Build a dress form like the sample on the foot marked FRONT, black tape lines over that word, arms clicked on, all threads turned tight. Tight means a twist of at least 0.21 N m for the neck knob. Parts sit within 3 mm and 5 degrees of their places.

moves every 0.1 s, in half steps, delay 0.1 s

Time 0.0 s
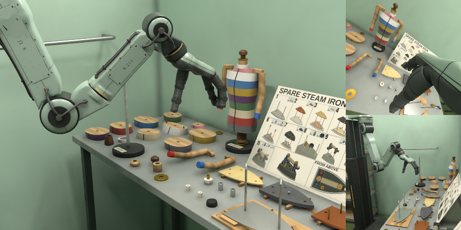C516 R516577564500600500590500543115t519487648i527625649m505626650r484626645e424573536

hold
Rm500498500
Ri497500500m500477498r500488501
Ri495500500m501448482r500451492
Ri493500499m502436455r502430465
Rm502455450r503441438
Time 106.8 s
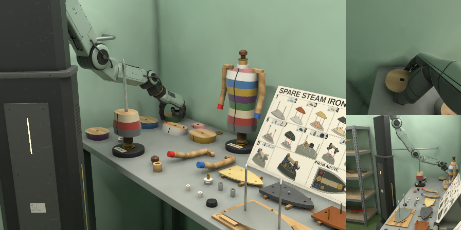C516 R497640756494591540599500515049t520509649i520602650m508553588r487549578e426554661

Rt501520499i502480499
Rt501522498i502479498m500500496r500500497
Rm500500496r500500497
Rm500500496r500500497
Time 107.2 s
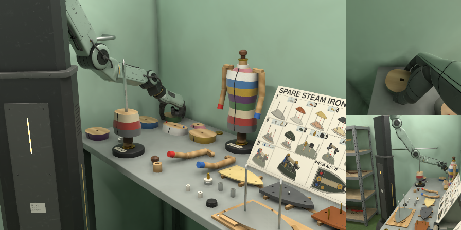C516 R497640756494591540599500515048t520510648i520601650m508552583r487549574e426554661

Rt501521499m500500496r500501497
Rm500500496r500501497
R500482500
R500450500m500501497r500501497
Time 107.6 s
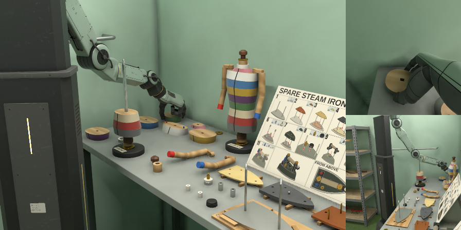C516 R498637756494591540599500515048t520509649i520601650m508552578r487550570e425554660

R496424499
R491412496500498500500
R483408494m500501499r500501498
R475406492500496500500
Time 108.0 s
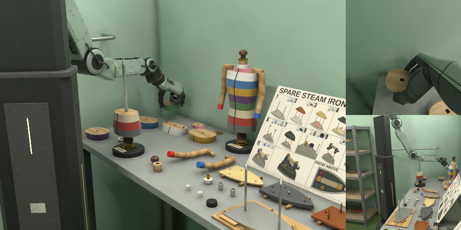C516 R495618755494591540599499516049t520509649i520601650m508554576r487551568e420558654

R471404491500494500500
R470404488500492502500
R468406488500492502500
R467404490500494500500
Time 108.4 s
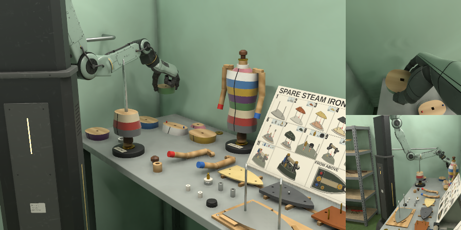C516 R489599752493591540598499520049t520509649i520601650m508554576r487551567e416560649

R466406489498494500500
R466406487498492500500
R468404488500492502500
R468404488500492502500
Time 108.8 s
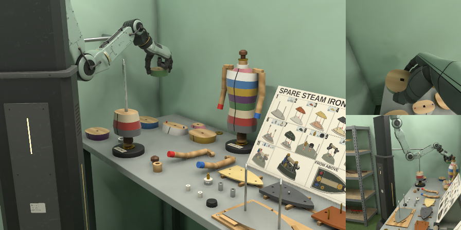C516 R482578750491592539597499525049t520509649i520601650m508554576r487551567e415561649

R470406488498492500500
R469410490498494500500
R471418491500494502500
R477432492
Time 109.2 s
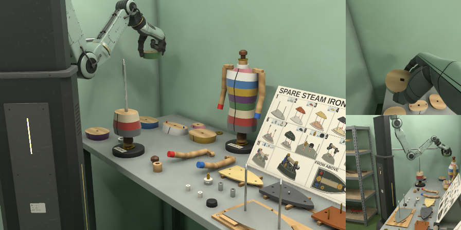C516 R475559747490592538596498529049t520509649i520601650m508554576r487551567e416559653

R485452494498496500500
R492476498
hold
hold
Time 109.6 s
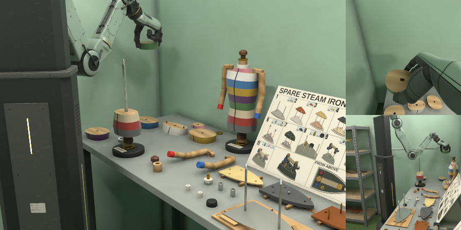C516 R473553746490592538595498531049t520509649i520601650m508554576r487551567e417558655

hold
B499500500
B493500500
R500498498 B484500500
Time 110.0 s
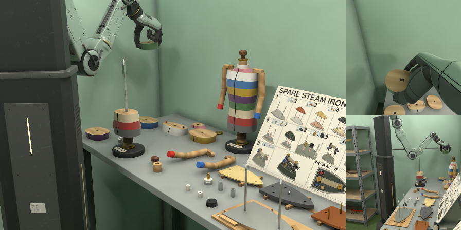C516 R473553746489592537595498531049t520509649i520601650m508554576r487551567e417558654

B474500500
R500494492502500500500 B466500500
B458500499
B452500499
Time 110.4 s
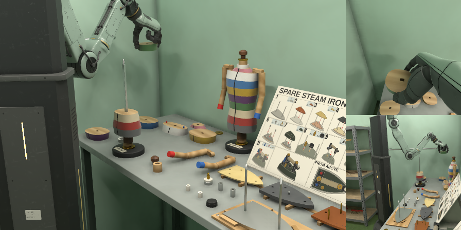C516 R472553731489592538595499531049t520509649i520601650m508554576r487551567e417558640

B447500500
B443500500
B441500500
B441500500
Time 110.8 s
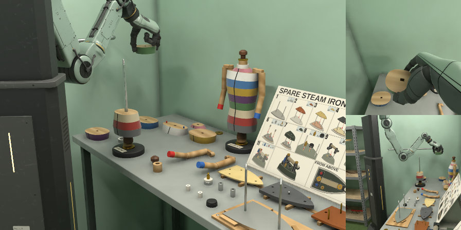C516 R471553706489592538595499531049t520509649i520601650m508554576r487551567e416558615

B443500500
B445500500
B450500500
B456500500
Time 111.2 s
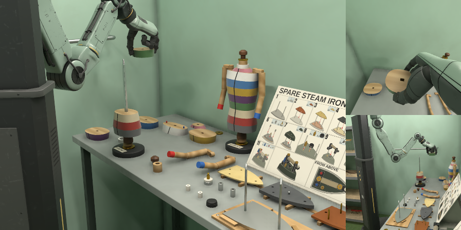C516 R470553679489592538595498531049t520509649i520601650m508554576r487551567e415558591

B463500500
B470500500
B479500500
Rt502522498i501480498 B490500500
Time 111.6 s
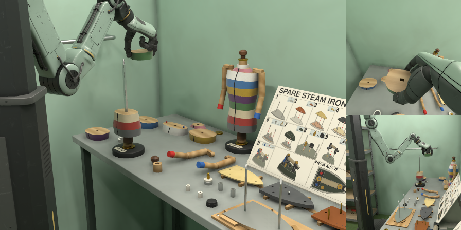C516 R470552667489592538595498531049t520509649i520601650m508554576r487551567e415558577

hold
hold
hold
hold
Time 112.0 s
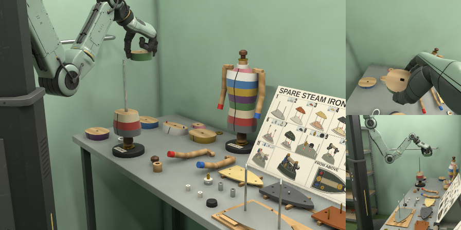C516 R470553668489592538595499531049t520510649i519601650m508554576r487551567e415558577

hold
hold
hold
hold
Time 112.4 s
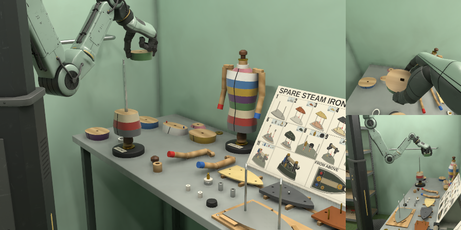C516 R470553667489592538595498531049t520510649i519601650m508554576r487551567e415558577

R498488475500494500500
R495478447501486502500
R495478439501484502500
R494482443501486502500t500521499
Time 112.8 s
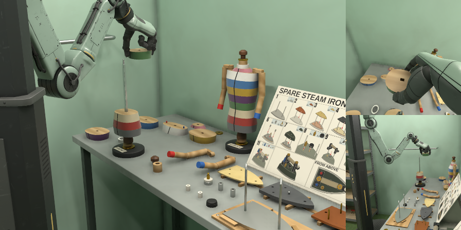C516 R469549659486592537593499538049t521510649i519601650m508554576r487551567e415560572

R492488457500490502500
R495494470500492502500
R498498485
R500498494
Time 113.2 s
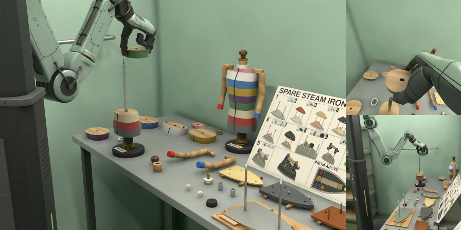C516 R467548651482591537590500543049t520509649i519601650m508554576r487551567e415561568

hold
hold
hold
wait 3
R467500498500498500500
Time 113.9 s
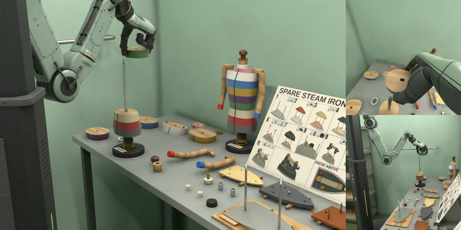C516 R467548651482591537590500543049t520509649i519601650m508554576r487551567e415561568

R437502495498494500500
R439506495
R458508496500496500500t500522498i503479499
R480504497
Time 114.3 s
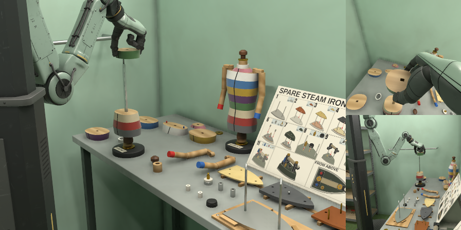C516 R457549651482592536589500546049t520509649i519601650m508554576r487551567e409563565

R496502499
R502500500500500502500
hold
hold
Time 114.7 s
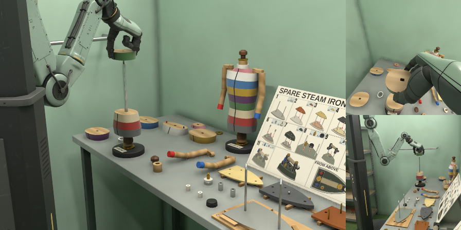C516 R455549650481592535589500547049t519510649i520601650m508554576r487551567e409563565

R498502500
R500508500
R500510500
R500510500
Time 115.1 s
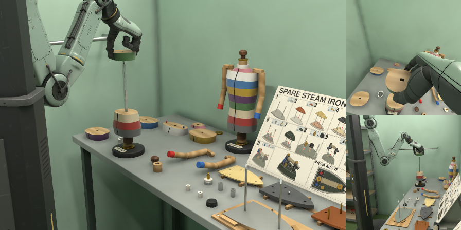C516 R455550650481592535588500547049t519510649i520601650m508554576r487551567e409563564

R500510500
R500510500
R500510498
R500508498
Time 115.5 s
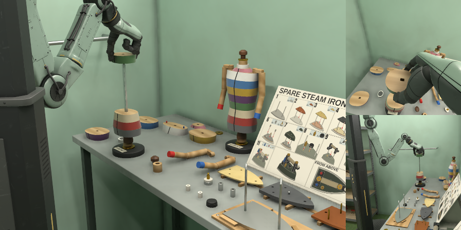C516 R455553650481592535588500547049t519510649i520601650m508554576r487551567e407563562

R500508500
R500510500
R498510500
R498508500t502521498i501479498
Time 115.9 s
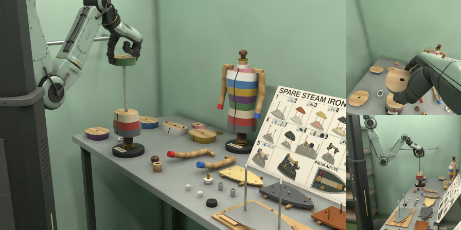C516 R455555650481592535588500547049t519510649i520601650m508554576r487551567e406564561

R500504500
hold
hold
R500518500
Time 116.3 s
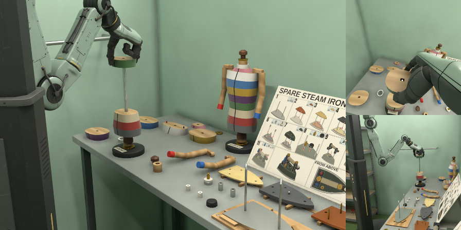C516 R455556650481592535588500547049t520510649i519601650m508554576r487551567e406564560

R500540500
R499558498500498500500
R500570498
R500582500500498500500
